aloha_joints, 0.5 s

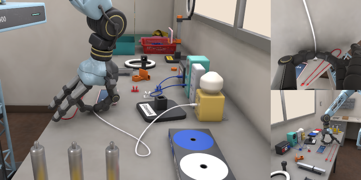R joints 60 64 51 127 -73 49 -169, 472 -115 10, -21 6 -98, -80 -59 13, 0, tips 0 -13 157, 30 114 165, 0 9 160, -30 115 165. Torso joints 576. Camera 722 -829 351, -15 93 -34, 99 16 1
[1.043, 1.119, 0.888, 2.218, -1.281, 0.851, -2.947, 0.00, 0.000, -0.013, 0.157, 0.030, 0.114, 0.165, 0.000, 0.009, 0.160, -0.030, 0.115, 0.165, 0.576]

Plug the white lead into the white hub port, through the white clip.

[1.062, 1.079, 0.925, 2.231, -1.227, 0.870, -2.976, 0.00, 0.000, -0.011, 0.156, 0.030, 0.109, 0.169, 0.000, 0.007, 0.159, -0.030, 0.109, 0.169, 0.577]
